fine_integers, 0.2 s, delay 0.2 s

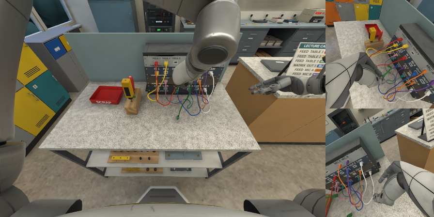R 515 -406 1110, 20 79 -58, 84 -45 -31, 22, tips 14 25 134, 16 79 136, 7 47 80, -11 43 72. L 507 -115 1168, 52 -54 -66, -23 -84 50, 0, tips 18 -45 135, 20 -56 136, 7 -48 68, -11 -47 60. Base. Head 0 48. Camera 133 -3 1412, 67 0 -74, 0 -100 0
51514,-40570,111006,-20671,-10318,-7763,2164,1440,2510,13395,1595,7906,13604,670,4682,8030,-1066,4316,7152,50727,-11497,116825,24390,-882,7919,0,1758,-4529,13509,1974,-5581,13593,704,-4837,6787,-1069,-4695,6019,0,0,0,12,8361

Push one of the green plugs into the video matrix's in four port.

51499,-40596,110996,-20669,-10313,-7763,2192,1424,2498,13469,1575,7857,13598,664,4688,8045,-1068,4316,7160,50587,-11463,120859,24373,-883,7958,0,1938,-5992,13024,2083,-4156,12994,704,-4767,6832,-1067,-4633,6030,4,1,0,14,8333
